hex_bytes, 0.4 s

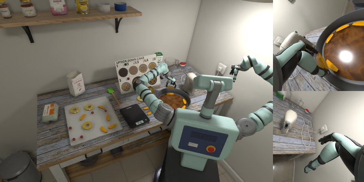R 706 622 969, 0 100 0, 25 0 97, 81, tips 13 -10 103, 18 89 104, 3 90 105. L 336 865 1157, 0 100 0, -99 0 17, 39, tips 13 -4 105, 13 -74 105, 6 -38 53. Base. Camera 964, 2 62 78, 100 -4 0

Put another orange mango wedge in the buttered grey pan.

8017FC7FE8008008000008008008008008008008008008009CD63B7B27FC7F4A85B2E7E97F8800800800800800800800800800800
